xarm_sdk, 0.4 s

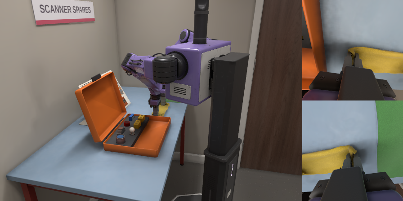R 492 -309 814, -2 4 -100, 38 -92 -4, 11. L 410 -116 815, 2 -4 -100, 39 -92 5, 11. Base. Camera -454 955 1453, 60 -71 -36, -77 -64 -2
right.set_servo_cartesian([491.9, -308.6, 814.2, -177.5, 0.0, 22.6])
right.set_gripper_position(100)
left.set_servo_cartesian([410.4, -116.4, 814.5, 177.4, -0.1, 22.9])
left.set_gripper_position(101)
base.move(0.0, 0.0, 0.0)

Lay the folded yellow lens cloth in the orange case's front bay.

right.set_servo_cartesian([490.5, -304.5, 811.2, -177.3, 0.2, 22.6])
right.set_gripper_position(64)
left.set_servo_cartesian([412.8, -120.0, 811.5, 177.4, -0.1, 22.9])
left.set_gripper_position(67)
base.move(-0.1, 0.0, 0.0)
